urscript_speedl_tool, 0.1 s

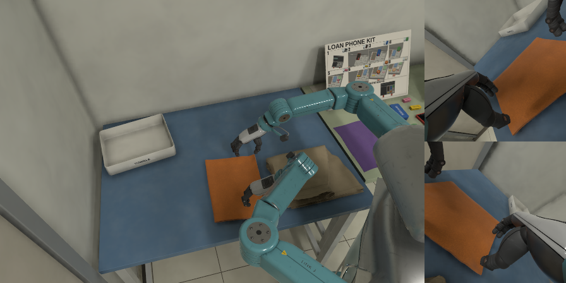R 86 907 745, -7 100 -1, -99 -7 -11, 57, tips 15 11 124, 21 83 125, 4 83 125. L 110 907 529, -6 100 -1, 99 6 11, 57, tips 15 -11 124, 21 -83 125, 4 -83 125. Base. Camera 1781, -4 75 66, 100 6 0

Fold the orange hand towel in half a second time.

speedl(in_tool([-0.001, 0.000, -0.022, 0.06, 0.00, 0.00]), a=5) # right
rq_move(102) # right
set_thumb([0.000, 0.000, 0.000]) # right
set_index([0.000, 0.000, 0.000]) # right
set_middle([0.000, 0.000, 0.000]) # right
speedl(in_tool([0.000, -0.002, -0.019, -0.06, 0.03, 0.00]), a=5) # left
rq_move(103) # left
set_thumb([0.000, 0.000, 0.000]) # left
set_index([0.000, 0.000, 0.000]) # left
set_middle([0.000, 0.000, 0.000]) # left
set_base([0.000, 0.000, 0.00])
